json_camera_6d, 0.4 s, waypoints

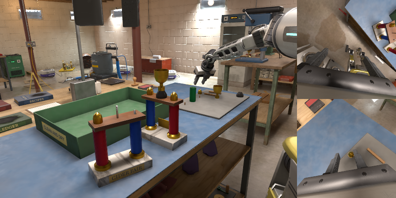R 309 -102 1324, -14 61 78, 96 -9 25, 42. L -34 -87 223, 3 95 30, 19 -30 93, 110. Base. Camera 1245, -3 -95 -30
{"right": {"position": [0.309, -0.102, 1.324], "rotation": [-0.223, -0.790, 0.571, 0.964, -0.093, 0.248], "gripper": 0.042}, "left": {"position": [-0.034, -0.087, 0.223], "rotation": [-0.981, -0.035, 0.192, 0.194, -0.300, 0.934], "gripper": 0.110}, "base": [0.000, 0.000, 0.000]}

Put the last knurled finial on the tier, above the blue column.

{"right": {"position": [0.316, -0.093, 1.340], "rotation": [-0.265, -0.805, 0.531, 0.947, -0.114, 0.300], "gripper": 0.042}, "left": {"position": [-0.035, -0.087, 0.223], "rotation": [-0.981, -0.034, 0.192, 0.194, -0.299, 0.934], "gripper": 0.110}, "base": [0.000, 0.000, 0.000]}
